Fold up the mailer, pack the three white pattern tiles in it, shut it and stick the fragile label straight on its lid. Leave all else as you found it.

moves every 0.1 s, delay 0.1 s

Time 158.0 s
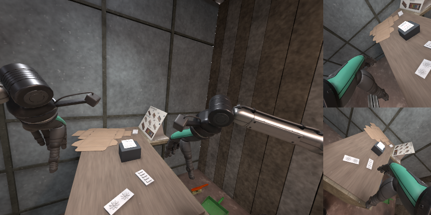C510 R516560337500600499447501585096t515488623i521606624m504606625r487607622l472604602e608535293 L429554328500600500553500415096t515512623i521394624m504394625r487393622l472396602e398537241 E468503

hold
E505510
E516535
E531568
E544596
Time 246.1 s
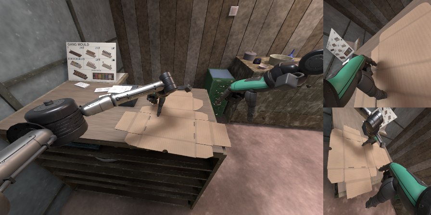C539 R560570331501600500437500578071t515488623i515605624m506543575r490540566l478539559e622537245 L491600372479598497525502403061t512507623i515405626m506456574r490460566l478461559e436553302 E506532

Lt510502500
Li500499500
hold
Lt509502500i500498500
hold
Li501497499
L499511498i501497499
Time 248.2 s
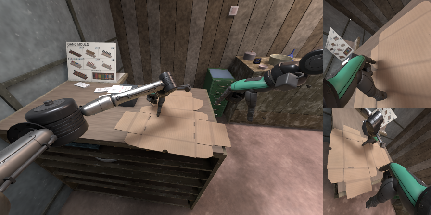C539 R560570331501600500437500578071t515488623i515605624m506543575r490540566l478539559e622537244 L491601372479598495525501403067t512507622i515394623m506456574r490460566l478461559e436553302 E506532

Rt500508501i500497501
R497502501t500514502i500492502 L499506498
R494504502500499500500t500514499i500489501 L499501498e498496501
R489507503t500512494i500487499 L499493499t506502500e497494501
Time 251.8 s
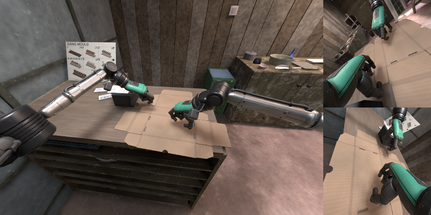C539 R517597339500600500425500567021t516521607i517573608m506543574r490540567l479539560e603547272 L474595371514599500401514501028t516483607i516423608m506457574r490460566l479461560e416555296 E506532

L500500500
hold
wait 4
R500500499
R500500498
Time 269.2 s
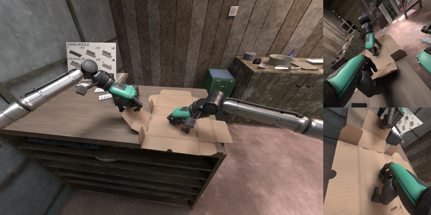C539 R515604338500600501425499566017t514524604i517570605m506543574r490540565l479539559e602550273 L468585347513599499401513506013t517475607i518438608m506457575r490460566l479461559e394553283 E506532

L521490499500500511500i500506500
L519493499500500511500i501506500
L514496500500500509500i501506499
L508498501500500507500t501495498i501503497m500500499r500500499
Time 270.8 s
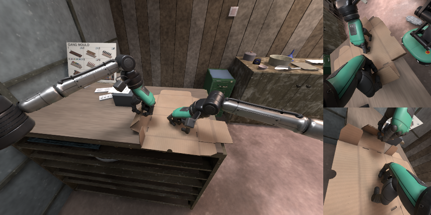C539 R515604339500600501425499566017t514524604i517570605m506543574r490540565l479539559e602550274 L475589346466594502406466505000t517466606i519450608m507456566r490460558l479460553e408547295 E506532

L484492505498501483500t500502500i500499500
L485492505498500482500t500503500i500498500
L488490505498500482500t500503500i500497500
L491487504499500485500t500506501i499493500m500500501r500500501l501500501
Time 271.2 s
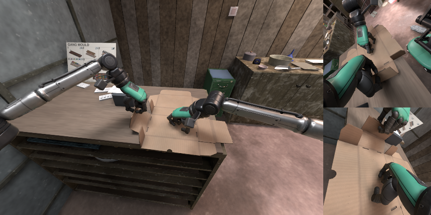C539 R515604338499600501425499566017t514524604i517570605m506543574r490540565l479539559e602550273 L470586346487599500401487506000t517468607i519450608m507456567r491460559l478460554e400550289 E506532

L494481503499499490500t499509500i498485500m500500502r500500502l500500502
L497478502499497494500t500503499i499492500m500499503e493492496
L501477501499492499500t500504499i499492500m500499503r499500502l500500502
L503480500500487502500t498507500i499491500m500501505r499500502
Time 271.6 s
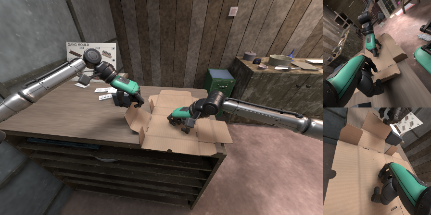C539 R515604338499600501425499566017t514524604i517570605m506543574r490540565l479539559e602550273 L468578347504600500400504504014t517476607i518438608m507456569r491460561l478460555e396549286 E506532

L504484499500486503500t497510506i498486500l500500502
L504488500500488503500t499509504r500500502
L502494501499492502500t500503500r500500502l500500502
Lt501499497r500500502
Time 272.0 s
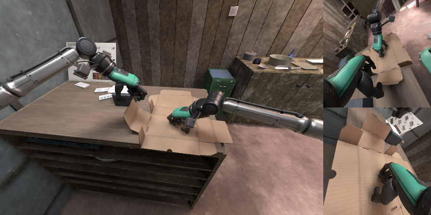C539 R515604338499600501425499566017t514524604i517570605m506543574r490540565l479539559e602550273 L469571346500600500401500487029t515485611i516425608m507457574r490460563l478460557e394546285 E506532

Lt501497497r500500502
Ll501501501
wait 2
Lt500500501i500499502m500500501
Lt501504508i500493510m499499512
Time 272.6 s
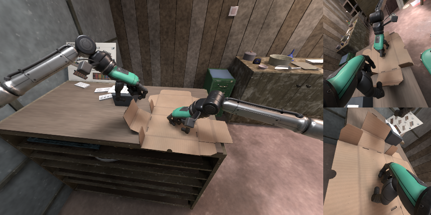C539 R515604338499600501425499566017t514524604i517570605m506543574r490540565l479539559e602550273 L469570345500600500401500484028t516483607i516423608m507457574r490460566l479461559e393545285 E506532

Lt502514515i502482516m498485535
Lt498523514i505475512m499463546
Lt498522507i507482505m501443535
Lt499514501i506494501m502458515
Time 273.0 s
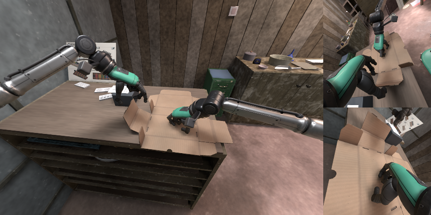C539 R515604338499600501425499566017t514524604i517570605m506543574r490540565l479539559e602550273 L469570345500600500401500484071t516502623i519399624m505432619r490460566l479461559e393545285 E506532

Lt500505500i503498500m501476501
Lt500503500m500489499
hold
hold
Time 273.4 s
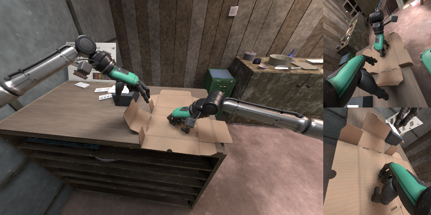C539 R515604338499600501425499566017t514524604i517570605m506543574r490540565l479539559e602550273 L469570345500600500401500484096t515511623i523394624m506396625r490460566l479461559e393545285 E506532

hold
hold
R503514499 L506502502500498501500t500490501i500507501m500505500
R505510499499499500500 L513503501499495502500t500485501i500513501m500511500
R508503500 L523506499499491504500t500484501i500514500m500512500
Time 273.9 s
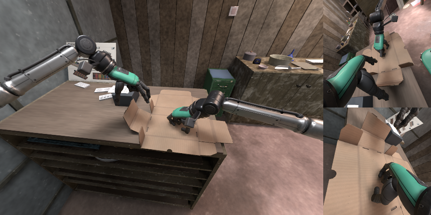C539 R515604338500600501425499566017t514524604i517570605m506543574r490540565l479539559e602550273 L470570345499600500402499483096t515510623i523396625m506395625r490460566l479461559e394545285 E506532

R511494500499498500500 L531508498499489505500t499486500i500512500m500512500
R513486501499497500500 L534509496499489504500t499493500i500510500m500512500
R514480503500496501500t500499501 L532510496499490503500t500495500i500506500m500510500
R519482507501495501500t500498501i500501501 L525513496500494502500i500504500m500505500
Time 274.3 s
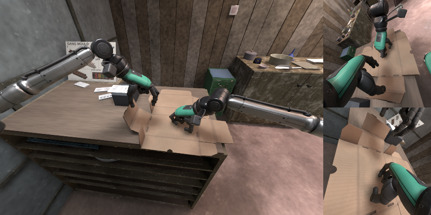C539 R518601337500600499423500564020t517522606i517572607m506543574r490540565l479539559e604549271 L481573344494600497405493469063t515491624i523414625m506411625r490460566l479461559e398545288 E506532

R525487513502493502500t500496501i500503501r500500501 L519515497t500497500i500501500m501500500e509501506
R533494520502490503500t499495500i499504500m500500501l500500501 L516516498500499500500t500492500i500503500m500502500r500499499l500500499
R537498524502488504500i499504500 L516516498t500499500i500501500m500501500r500499500l500500501
R540501526502488504500 L515517498t500502500r500500501l500500501
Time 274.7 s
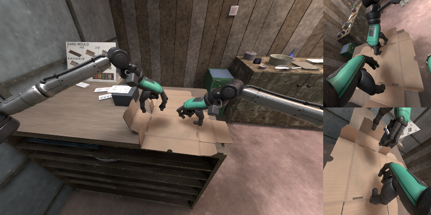C539 R528596343497600501417496555025t516518607i516575608m506543574r490540565l479539559e607548268 L490579343492600497407491464055t515487624i523418625m507416625r490460566l479461559e403546291 E506532

R540501526502488504500i500501500 L515517497r500500501
R538501525503488504500 L515516497
R534501523503489503500 L515516497
R525501517502492502500 L514515498
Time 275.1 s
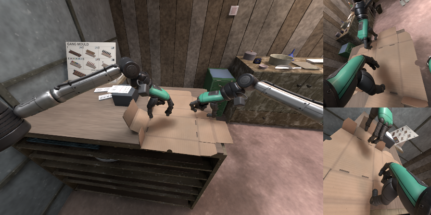C539 R544595354489599503409489540028t516517607i516577608m506543574r490540566l479539560e606551269 L496586341492600496407491464055t515488624i523418625m506417625r490460566l479461560e406548293 E506532

R516500511501495501500 L513514498
R508500505 L510510498
R503500501500499500500 L506507499
hold
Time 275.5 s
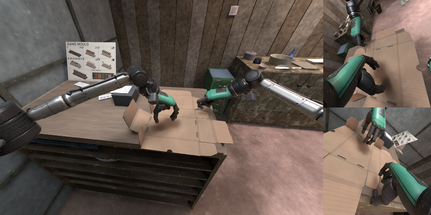C539 R551596359486599504406486532028t516517607i516577608m506543574r490540566l479539560e602552272 L502591341492600496407491464056t515489624i523418625m506417625r490460566l479461560e410551294 E506532

hold
L500500500
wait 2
R500499500
L500499498
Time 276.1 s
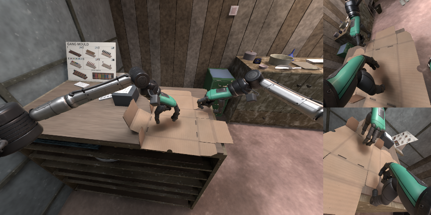C539 R551596359486599504406486531028t516517607i516577608m506543574r490540566l479539560e602553272 L502592341492600496407491464056t515489624i523418625m506417625r490460566l479461560e410551295 E506532

R500499501 L500498497
hold
hold
hold
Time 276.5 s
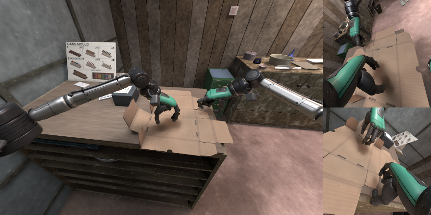C539 R551595359487599504406486531028t516517607i516577608m506543574r490540566l479539560e602552272 L502592340492600497407491464056t515489624i523418625m506417625r490460566l479461560e410551295 E506532

R499504500e500499500 L500505500
R499508500501500500500 L500511499
R498512500 L500517499
R498515500 L500519499
R498513501 L500517500
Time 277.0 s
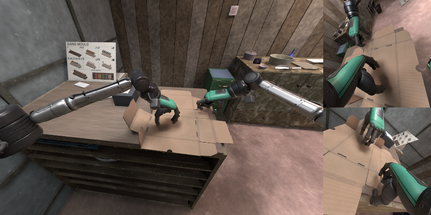C539 R551598359486599504406486531028t516517607i516577608m506543574r490540566l479539560e602553272 L503596340492600496407491464056t515489624i523418625m506417625r490460566l479461560e410553294 E506532

R499511501 L500512500
R499508500 L500510500i500499500
R499506500 L499511500500500501500i500498500
L499512500i501497501
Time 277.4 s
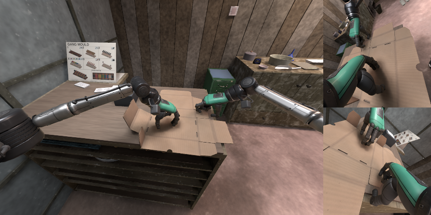C539 R550603360486599505406486531028t515517606i516577608m506543574r490540566l479539560e601555273 L503599340493600497407493463054t515489624i523420625m506419625r490460566l479461560e410555294 E506532

R499505501t501500500 Li501496501m500498501
Li501495501m500497501
Rt502500500 Li501494501
hold
R497505501 L499512500i501493501m500496501
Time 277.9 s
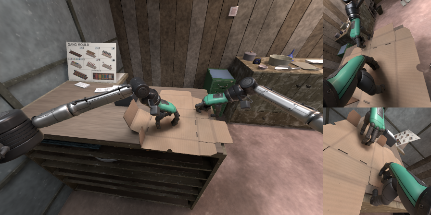C539 R550603360487599505406486531028t515517606i516577608m506543574r490540566l479539560e601555273 L503600341495600498407494463053t515489624i523421625m506419625r490460566l479461560e410555294 E506532

R495504502 L500513500i501492501m500496502
R492504502t502499501 L500515500
R491503502 L501517499i501491501m501495502
R492502502 L501518499i501490501
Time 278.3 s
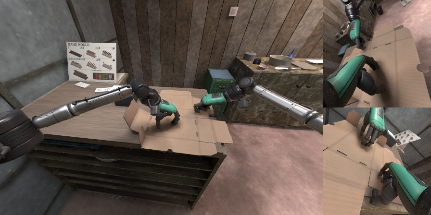C539 R548603361487599505406486531028t516517607i516577608m506543574r490540566l479539560e600555274 L504600341495600499407495463053t515489624i523422625m506420625r490460566l479461560e410556294 E506532

R494500503t501499500 L501519499i501488501m501493502
R495497503
R495493503t501501499 Li502485501m501491502
R493488503t501503499 Li502484501m501490502
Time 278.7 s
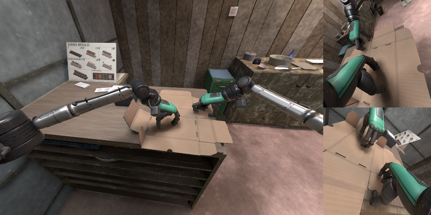C539 R547602361487599505406486531031t516514608i516577608m506543574r490540566l479539560e600555274 L504600341496600499407496463051t515489624i523424625m506421625r490460566l479461560e410556294 E506532

R490484503e500490503 Li502482501m500489502
R484481504t501504498 Li502481501
R478480505t501505498 Li502480501m500488502
R471485506t501506497 Li503479500
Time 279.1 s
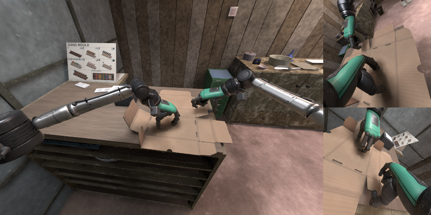C539 R544594362487599505406486532031t516514608i516577608m506543574r490540566l479539560e600552276 L504600341496600499407496463052t515489624i523424625m506419625r490460566l479461560e410556294 E506532

R467493507t500503500i500497500 Li503477500m501490502
R465503507t500502500i500498500 Li504477499
R468514508t500503500i501495499m500500498r500500499l500500498 Li504477499
R475523507t501504500i501494498m500500497r500500497 Li504477498
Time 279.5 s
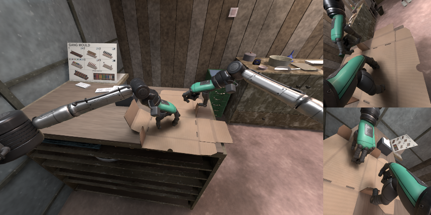C539 R532588363488599505406486531023t516520606i516575608m506543574r490540566l479539560e596549280 L504600342496600500407496463056t515489624i523421626m507414626r490460566l479461560e411556295 E506532

R482527506t501503499i501494498m500500497l500500497 Lm500495501
R486523504t500502500i500497500m500500497r500500497 Li503478498m499496502
R490524504t500502500m500500497r499500497l500500498e493507502
R494518504t500502500i500498500r499501498l500501498 Lm500495502
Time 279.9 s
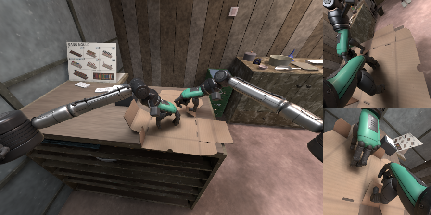C539 R524597364487599504406486531017t516524605i517569606m506543570r491540562l479539556e591553282 L504600341497600500407497463059t515489624i525413626m506416625r490460566l479461560e410556294 E506532

R498509503t501503500i501496500m500500498 Li501488498m500495502
R501501502500500499500t501504499i501495499r500501499 Li499497499
R503495502499500498500t501505499i501495499m500501498r500501499l501500499 Li499502500
R506488502499500496500t500500501i499502502m500500506r500500504l500500503 Li498505501
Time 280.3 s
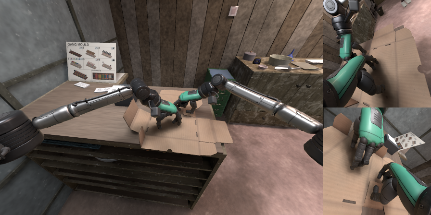C539 R523600364488599505406487531011t517527605i518564606m506544568r490541560l478540555e589554282 L504600341496600500407497463063t515489624i526402624m506419624r490460566l479461560e410556294 E506532

R509484502498500495500t500500502i499500502r500499506l500499505 Li498508501m501492503
R515487502t500502502i500497502 Li498511502m501491504
R519491502t500504500 Li497514502
R522495501499500499500t500505500i501495500 Li497517501m501490504
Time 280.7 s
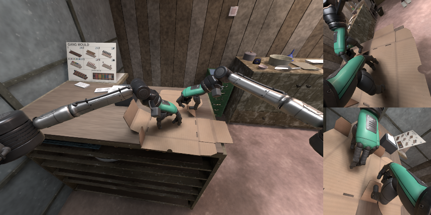C539 R528594364493600503405492532008t517529607i518563608m506543574r490540566l478539559e590550283 L505600341497600500407497463063t515489624i526403624m506420624r490460566l479461560e410556294 E506532

R521495500499500498500t500504500i501494500 Li497519501
R520498500498500496500i500494499 Li497521500m502488503
R516500499498500495500t500502500i500494500 Li497521500m502487503
R511502500498500496500t500502500i500495500 Li497521499m502486503
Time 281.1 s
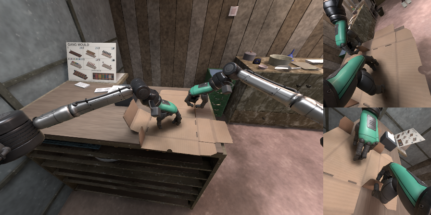C539 R536592363497600502405496532001t517534607i519556608m506543574r490540566l478539560e593549281 L505600341497600500407497463059t515489624i524410625m506420625r490460566l479461560e410556294 E506532

R506502500t500503500 Li498519499
R502502501499500499500t500503500i500497499 Li499516499
Rt500504500 Lm501489503
Rt501501498i501497498 Li500502500
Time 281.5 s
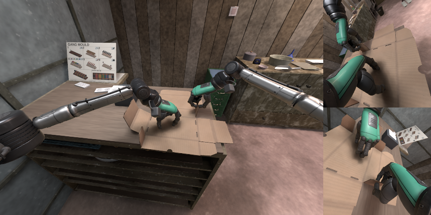C539 R539592362500600500405500532000t517537607i519553609m506543574r490540566l478539560e594548280 L505600341496600500407497463051t515489624i522430624m507417624r490460566l479461560e410556294 E506532

Rt501504496i501494496m500500498r500500498l501500498 Li500497501m501490504
Rt501508495i502490494m500500497r500500497 Li501494501
Rm500500497r500500497l501500497 Li501492501
R501501502501500500500t501510495i502490494m500500497r500500497 Li501489501m500491504
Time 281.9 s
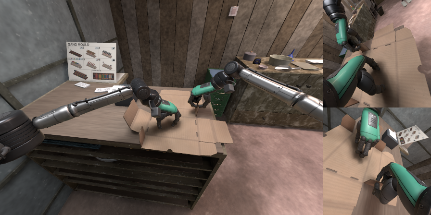C539 R538592362500600500405500532000t517537606i519552608m506543571r490540564l479539558e594548281 L505600341496600500407497463051t515489624i522430624m507416625r490460566l479461560e410556294 E506532

R501501500504499498500t502511494i502489493m500500497r500500497l501500498e508496495 Li501488501
R501500499508499497500t502512494i502488492m500500497r500500497l501500498 Li501488501m500492504e505500503
R500499497513499495500m500500497r500500497l500500498 Li502488501
R500498496516499495500m500500497l500500498 Li502488501m500493504
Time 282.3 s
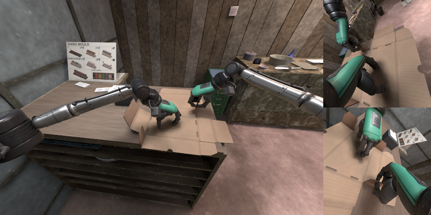C539 R538592362503600509405500531000t517537606i519552608m506544567r490540560l479540555e597547279 L505599341496600500407497463054t515489624i523423625m507416625r490460566l479461560e410555294 E506532

R500498495518499494500m500500497r500501497l500500498 Li501489500
R500498494518498494500 Li501489500m500493504
R500499493518498494500i503487490m500501498l500501498 Lm500493504
R499500491518498495500 Lm500493504
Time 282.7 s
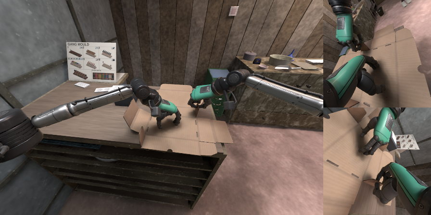C539 R538591360510594534404500529000t517538606i519552609m506544564r490541557l479540553e605546272 L505599341497600500407497463058t515489624i524414625m506417626r490460566l479461560e410555294 E506532

R499500490518497495500m500501499r500501499l500501499 Li500498500
R499501489518497494500 Li499500500
R499502488518498494500e514500481 Li500501500
R498504486518497495500r499501499l500501500 Li500502500m500492503
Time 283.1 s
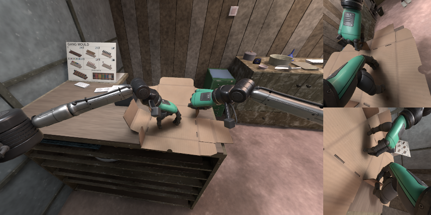C539 R538590357515581557403500526000t516538606i519552609m506545563r490542556l478541551e611547265 L505599341497600500407497464059t515489624i524412625m506418626r490460566l479461560e410555294 E506532

R498505485517497496500 Li500503500
R497506484516497496500 Li499504500
R497508483511498497500 Li499506500
R497510482505499498500 Li499507500
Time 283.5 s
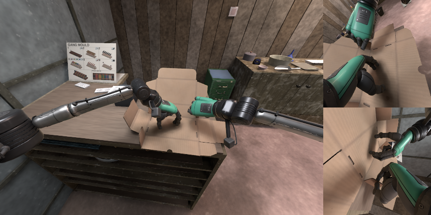C539 R537590352517563576402500522000t517538606i519552608m506545563r490543556l478542551e616550257 L505600341497600500407497463059t515489624i524412625m506418625r490460566l479461560e410555294 E506532

R498512483 Li499507500
R498513485t502509495i502490494 Li499508500
R499509490t501503498i501496498
R499503496t500499500i500501500 Li500507500
